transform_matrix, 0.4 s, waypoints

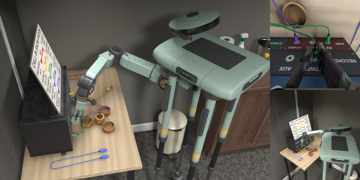R 409 551 124, 16 28 -95, -87 50 0, 11. Base. Camera -558 1023 1154, 57 -54 -62, -67 -74 3
matrix: -0.474 -0.865 0.164 0.409 -0.820 0.501 0.276 0.551 -0.321 -0.004 -0.947 0.124; gripper: 0.011
base: 0.000 0.000 0.000

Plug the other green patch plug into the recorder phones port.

matrix: -0.477 -0.863 0.164 0.408 -0.817 0.504 0.280 0.550 -0.324 0.000 -0.946 0.124; gripper: 0.029
base: 0.001 0.000 0.000
